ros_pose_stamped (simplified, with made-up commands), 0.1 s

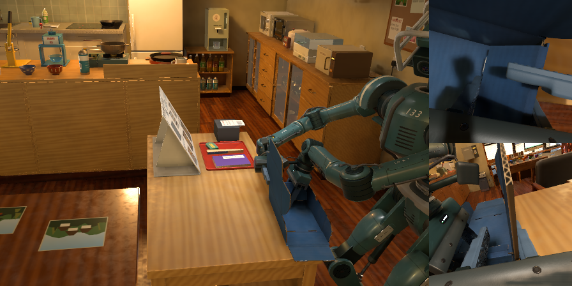R 471 -118 167, 6 98 -20, 100 -6 0, 36. L 420 -110 97, 34 -2 -94, -5 -100 0, 56. Base. Camera 882 1077 847, -14 -91 -40, -99 15 3
right_pose: {position: {x: 0.4712, y: -0.1181, z: 0.1665}, orientation: {x: -0.563, y: -0.530, z: -0.462, w: 0.434}}
right_gripper: {position: 0.0360}
left_pose: {position: {x: 0.4195, y: -0.1101, z: 0.0974}, orientation: {x: 0.985, y: -0.025, z: 0.173, w: 0.005}}
left_gripper: {position: 0.0564}
base: {forward: 0.0000, left: 0.0000, turn_left: 0.000}

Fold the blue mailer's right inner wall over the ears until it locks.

right_pose: {position: {x: 0.4715, y: -0.1178, z: 0.1658}, orientation: {x: -0.563, y: -0.530, z: -0.462, w: 0.435}}
right_gripper: {position: 0.0358}
left_pose: {position: {x: 0.4206, y: -0.1107, z: 0.0917}, orientation: {x: 0.985, y: -0.025, z: 0.171, w: 0.007}}
left_gripper: {position: 0.0560}
base: {forward: 0.0001, left: 0.0000, turn_left: 0.000}
